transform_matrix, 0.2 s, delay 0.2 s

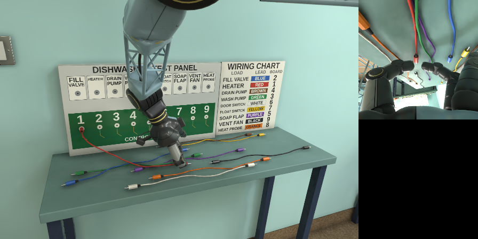R 685 103 27, -13 -46 -88, 83 -54 16, 16, tips 0 -21 157, 30 121 160, 0 18 159, -30 121 160. Camera 117 626 450, 70 -62 -34, -66 -75 3
matrix: 0.544 0.829 -0.130 0.685 0.706 -0.536 -0.462 0.103 -0.453 0.160 -0.877 0.027; gripper: 0.016; thumb: 0.000 -0.021 0.157; index: 0.030 0.121 0.160; middle: 0.000 0.018 0.159; ring: -0.030 0.121 0.160

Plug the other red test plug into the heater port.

matrix: 0.545 0.825 -0.149 0.686 0.675 -0.537 -0.506 0.104 -0.497 0.175 -0.850 0.004; gripper: 0.009; thumb: 0.000 -0.017 0.158; index: 0.030 0.125 0.157; middle: 0.000 0.013 0.160; ring: -0.030 0.124 0.156
